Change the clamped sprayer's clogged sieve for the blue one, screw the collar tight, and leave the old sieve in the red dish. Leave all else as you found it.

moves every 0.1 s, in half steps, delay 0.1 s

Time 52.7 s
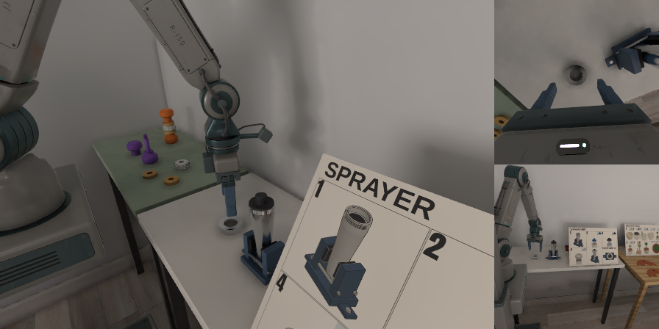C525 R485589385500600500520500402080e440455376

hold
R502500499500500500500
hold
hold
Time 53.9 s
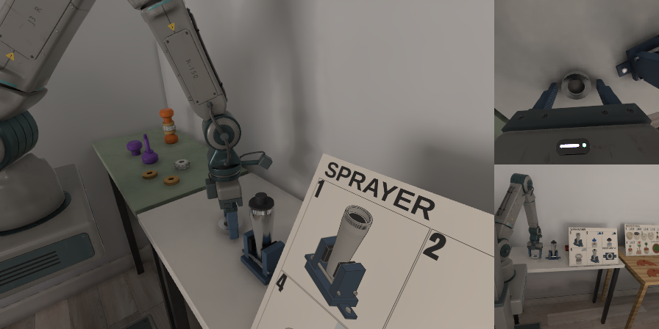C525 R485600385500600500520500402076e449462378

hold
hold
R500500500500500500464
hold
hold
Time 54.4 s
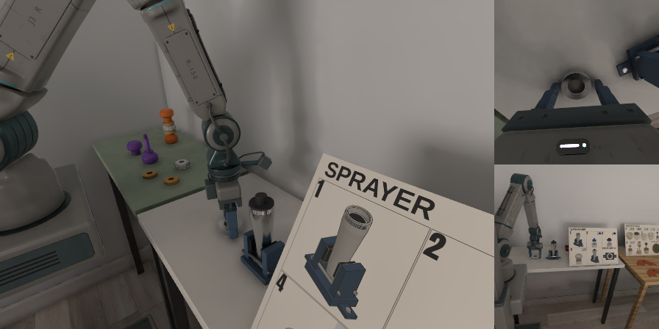C525 R485600385500600500520500402055e449462378

hold
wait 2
R500476500500474500500
R502448499500442500500
R504424495500412500500
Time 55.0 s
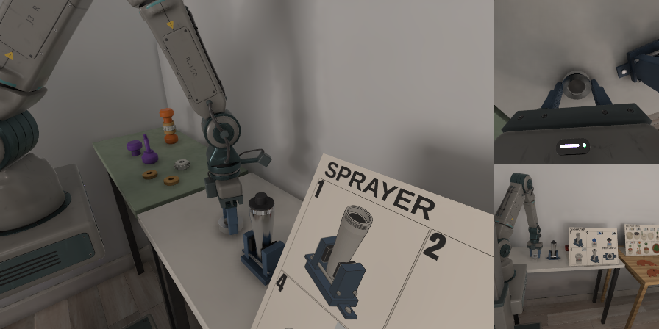C525 R485594385500600500544500410055e446459375

R506414491500396500500
R510410487500388500500
R511412482500386500500
R515416474500384500500
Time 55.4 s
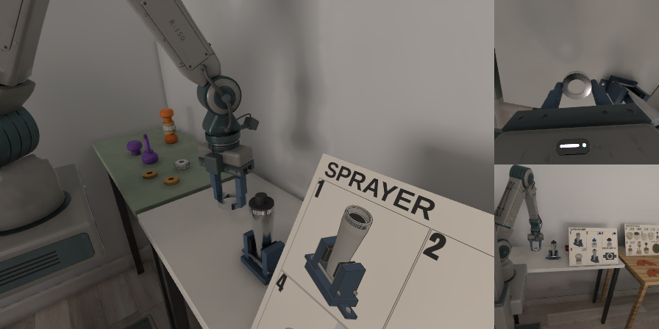C525 R487578382500600499591500458055e435452364

R521418467502384499500
R525424457502384499500
R529432449500384500500
R533444441500384500500e486504444
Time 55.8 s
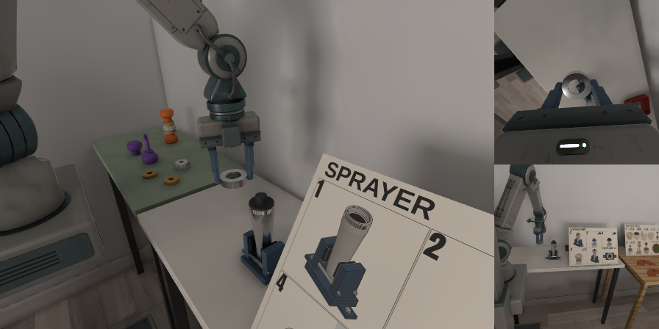C525 R492561373500600500589500546055e427448354

R538456434500384500500
R541472427502384499500
R542488426502386499500
R535506437499398498500
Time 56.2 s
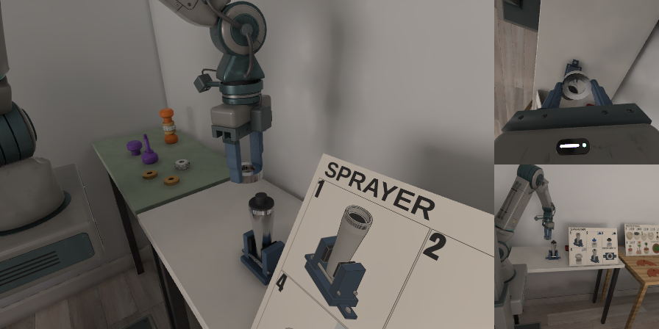C525 R500557358500600500530500595055e427452341

R527520450499416498500
R515518474499450498500
R506508491500480500500
hold
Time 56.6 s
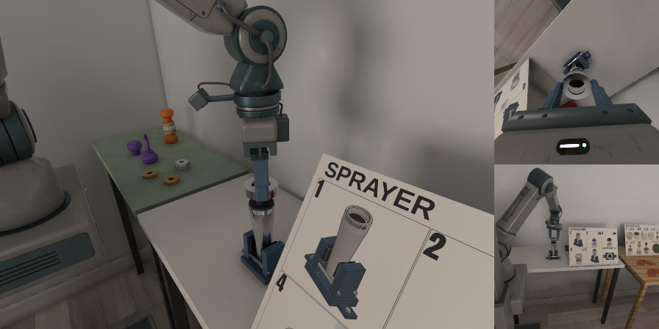C525 R503559353500600500500500600055e430456334

hold
hold
R498520501
R498536501
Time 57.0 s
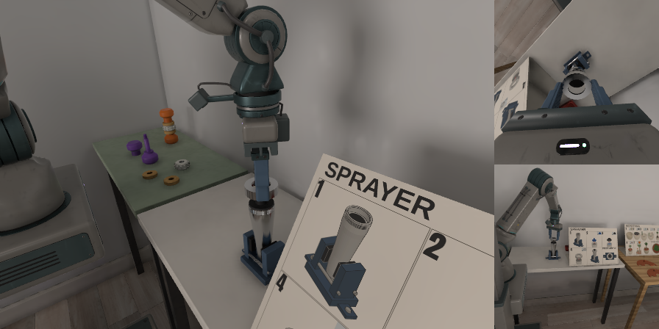C525 R503562354500600500500500600055e431456334

R498540501
R500528500
R498514501
hold
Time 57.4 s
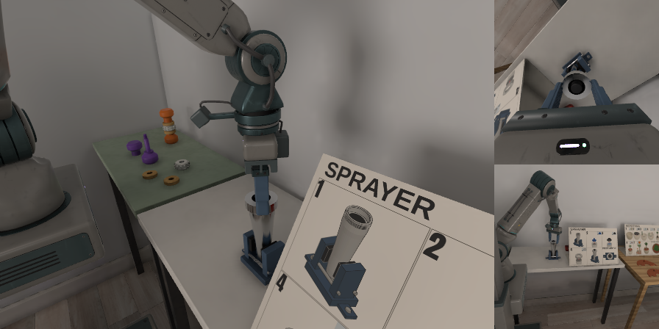C525 R503566354500600500500500600055e433458333

hold
R500504500500548500500
R500504500500596500500
R500504500501624502500
R501504502501626502500
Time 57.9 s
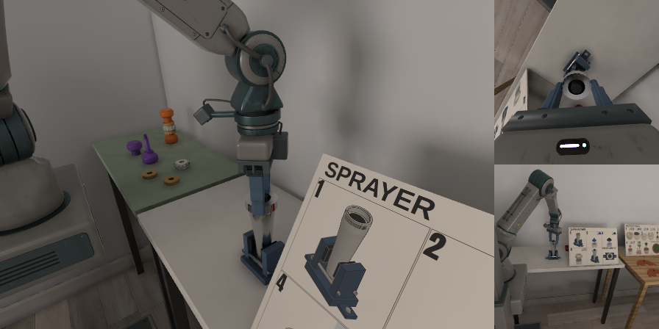C525 R503566354500600500540500592055e434456338

R501504502501626502500
R501504502498626501500
R501504502498626501500e505492534
R501504502500628503500
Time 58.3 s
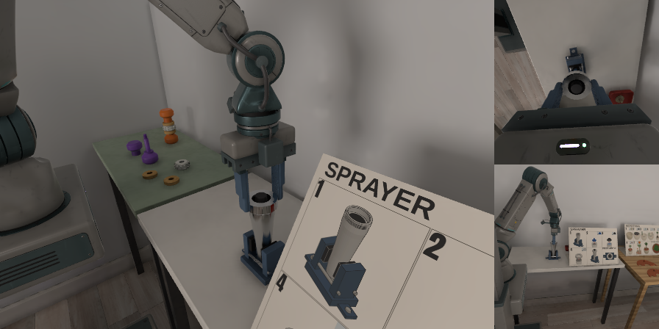C525 R503566354500600500598500518055e434454346

R501504502501628502500
R501504502500626503500
R501504502500626503500
R501504502500626503500
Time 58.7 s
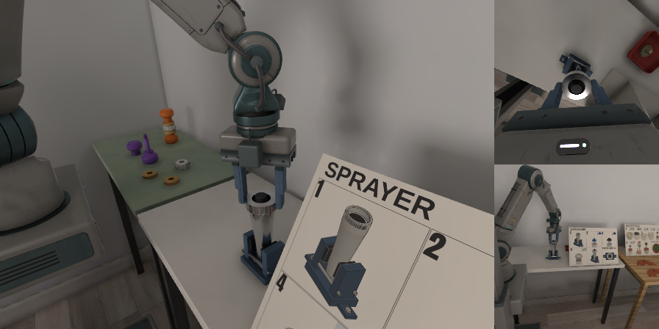C525 R503566354500600500584499445055e435452353

R501504502501626502500
R501504502501626502500
R501504502501628502500
R503504500500628500500
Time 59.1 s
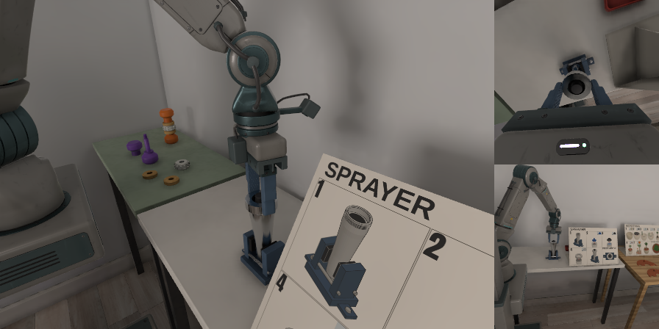C525 R503566354500600500501500400055e436452360

R503504500500626500500
R503504500500626500500e506504525
R503504500500626500500
R503504500500628500500
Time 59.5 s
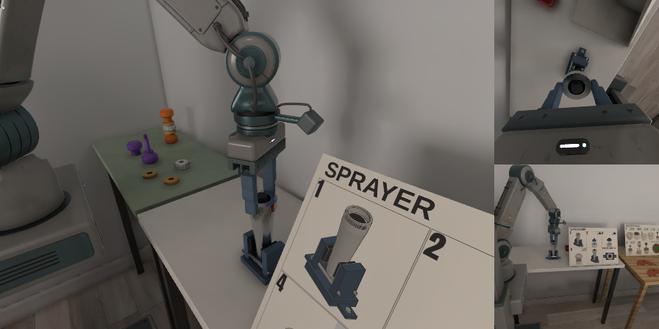C525 R503566354500600500432500427055e436452366

R503504500498628501500
R502504499498626501500
R502504499498626501500
R502504499498626501500
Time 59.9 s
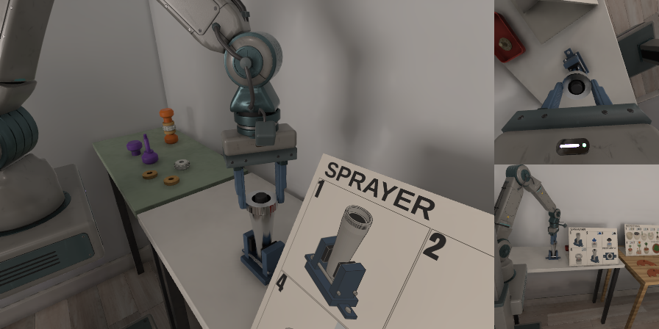C525 R503566354500600500401500515055e437453373

R502504499498626501500
R502502499498626501500e508508531
R500502500498628501500
R500502500500628500500
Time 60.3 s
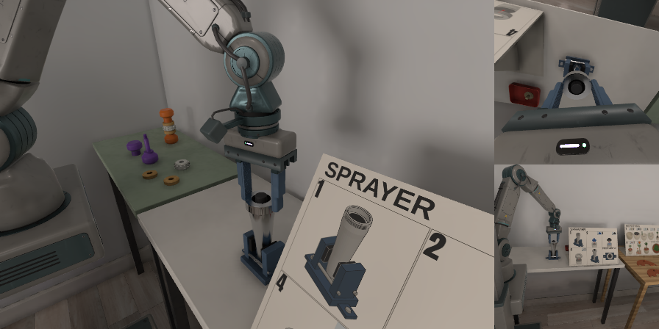C525 R503566354500600500439500579055e438454380

R500502500500626500500
R500502500500618500500
R500502500500578500500
hold
